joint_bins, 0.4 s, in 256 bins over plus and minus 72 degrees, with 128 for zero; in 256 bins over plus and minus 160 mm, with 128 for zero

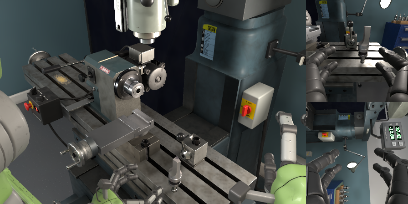R joints 61 -16 77 57 134 -119 -21, 480 -402 368, 80 59 0, 0 0 100, 70, tips 19 -43 147, 18 43 147, -18 43 147, -18 -43 147. L joints -75 -34 79 26 62 89 -7, 414 -118 76, 100 0 -7, 0 -100 -1, 86, tips 19 51 146, 18 -51 146, -18 -50 147, -18 50 147. Torso joints 757. Camera 80 -535 685, 55 63 -55, 75 -66 -1

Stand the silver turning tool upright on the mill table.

done
